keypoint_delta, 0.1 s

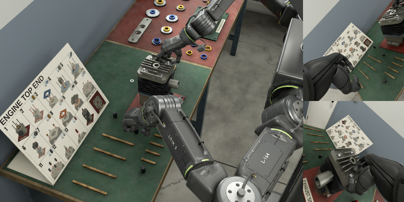R 65 939 1073, -12 99 0, -99 -12 -6, 11, tips 15 22 91, 15 55 92, 5 36 57, -8 35 51, -18 34 45. L -35 883 708, 0 100 0, 79 0 -61, 11, tips 14 -23 91, 14 -56 92, 5 -36 62, -8 -34 55, -18 -33 50. Base. Camera 1954, 0 73 68, 100 -1 0

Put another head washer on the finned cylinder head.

R500496500505500501496499501t500498500i499504500m500500501r500500500l500500500 L500500500497500503504500497t500500500i500500500m500500499r500500500l500500500 B500500500
